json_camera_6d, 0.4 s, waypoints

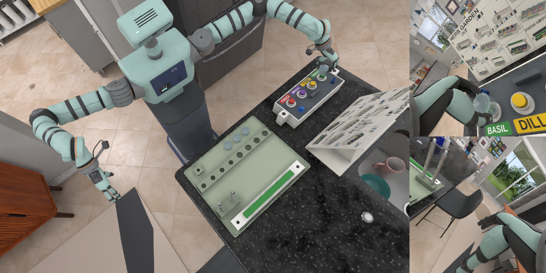R -335 184 759, 13 42 90, 44 79 -43, 81, tips 13 -10 103, 18 89 104, 3 90 105. L 584 -332 993, 12 42 90, -88 -37 29, 35, tips 13 -13 104, 20 -61 106, 5 -60 105. Base. Camera 1904, -13 -42 -90
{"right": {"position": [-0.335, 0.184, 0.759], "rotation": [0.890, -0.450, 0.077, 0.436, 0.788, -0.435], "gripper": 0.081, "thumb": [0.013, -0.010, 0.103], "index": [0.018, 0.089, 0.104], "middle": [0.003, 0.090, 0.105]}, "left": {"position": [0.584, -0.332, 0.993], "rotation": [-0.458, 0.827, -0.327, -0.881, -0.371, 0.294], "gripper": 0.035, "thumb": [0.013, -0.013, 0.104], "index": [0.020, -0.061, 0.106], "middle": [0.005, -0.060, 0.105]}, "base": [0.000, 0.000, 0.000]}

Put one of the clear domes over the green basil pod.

{"right": {"position": [-0.336, 0.184, 0.759], "rotation": [0.883, -0.462, 0.082, 0.449, 0.781, -0.434], "gripper": 0.081, "thumb": [0.013, -0.010, 0.103], "index": [0.018, 0.089, 0.104], "middle": [0.003, 0.090, 0.105]}, "left": {"position": [0.603, -0.332, 1.015], "rotation": [-0.450, 0.833, -0.322, -0.884, -0.362, 0.297], "gripper": 0.021, "thumb": [0.013, -0.022, 0.103], "index": [0.019, -0.055, 0.105], "middle": [0.006, -0.057, 0.104]}, "base": [0.001, 0.000, -0.001]}
